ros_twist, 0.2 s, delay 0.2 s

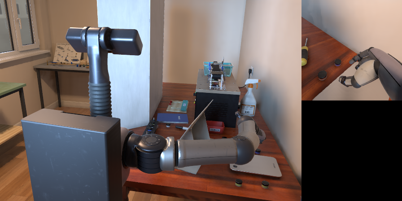R 594 -519 110, 54 19 -82, 34 -94 0, 25, tips 13 13 104, 13 65 105, 5 36 62, -8 34 55. Base. Camera -609 -357 676, 91 27 -32, 28 -96 1

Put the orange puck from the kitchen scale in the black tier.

twist: {linear: {x: 0.000, y: 0.000, z: 0.000}, angular: {x: 0.00, y: 0.00, z: 0.00}}
gripper: {position: 0.025}
thumb: {thumb_x: 0.000, thumb_y: 0.000, thumb_z: 0.000}
index: {index_x: 0.000, index_y: 0.000, index_z: 0.000}
middle: {middle_x: 0.000, middle_y: 0.000, middle_z: 0.000}
ring: {ring_x: 0.000, ring_y: 0.000, ring_z: 0.000}
cmd_vel: {linear: {x: 0.002, y: -0.016}, angular: {z: 0.03}}
